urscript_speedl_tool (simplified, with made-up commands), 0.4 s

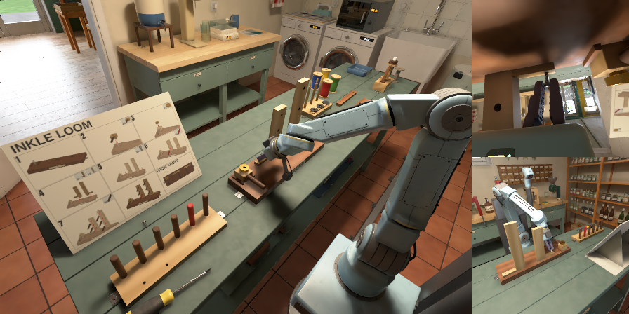R 114 534 634, -45 77 44, -69 1 -72, 9. Camera 601, 3 65 76, 100 -5 0

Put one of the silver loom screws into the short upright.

speedl(in_tool([0.009, -0.001, 0.011, 0.00, 0.00, 0.00]), a=5)
rq_move(255)
